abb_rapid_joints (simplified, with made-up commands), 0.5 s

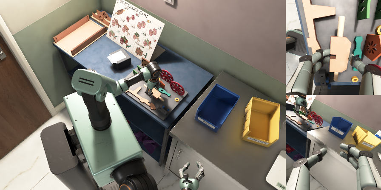R joints -35 30 121 93 -30 -11, 400 -175 176, 69 66 -29, 71 -56 42, 34, tips 0 -26 145, 12 25 146, -12 25 146. L joints 9 22 92 22 -101 -161, 461 362 67, -1 0 -100, 95 31 -1, 42, tips 0 45 146, 12 -14 146, -12 -14 146. Torso joints 829. Base. Camera 4 -401 1367, 25 50 -83, 89 -45 0
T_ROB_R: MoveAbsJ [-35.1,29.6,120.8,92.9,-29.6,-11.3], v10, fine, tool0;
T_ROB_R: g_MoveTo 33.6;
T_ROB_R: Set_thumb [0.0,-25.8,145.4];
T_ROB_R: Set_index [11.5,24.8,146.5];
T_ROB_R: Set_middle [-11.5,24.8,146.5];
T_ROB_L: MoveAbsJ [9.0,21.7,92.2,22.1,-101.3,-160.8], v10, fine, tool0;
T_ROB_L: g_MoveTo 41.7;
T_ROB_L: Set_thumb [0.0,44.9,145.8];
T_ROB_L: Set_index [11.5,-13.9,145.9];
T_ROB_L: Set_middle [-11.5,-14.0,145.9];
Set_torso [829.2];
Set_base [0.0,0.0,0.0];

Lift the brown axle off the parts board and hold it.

T_ROB_R: g_MoveTo 33.5;
T_ROB_R: Set_thumb [0.0,-26.1,145.5];
T_ROB_R: Set_index [11.5,24.6,146.5];
T_ROB_R: Set_middle [-11.5,24.6,146.5];
T_ROB_L: MoveAbsJ [8.3,17.7,104.6,22.0,-102.3,-154.5], v200, fine, tool0;
T_ROB_L: g_MoveTo 26.9;
T_ROB_L: Set_thumb [0.0,21.2,141.9];
T_ROB_L: Set_index [11.5,2.4,138.8];
T_ROB_L: Set_middle [-11.5,2.3,138.9];
Set_base [-0.2,0.0,0.0];
